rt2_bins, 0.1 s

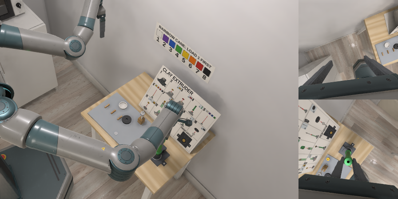R 678 -424 201, 0 0 -100, -78 -62 0, 33. L 675 308 310, 0 0 -100, 0 -100 0, 128. Base. Camera 146 -857 1434, 39 44 -81, 85 -51 13

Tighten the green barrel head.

0 128 128 128 127 127 87 201 128 128 128 128 128 128 0 128 128 128
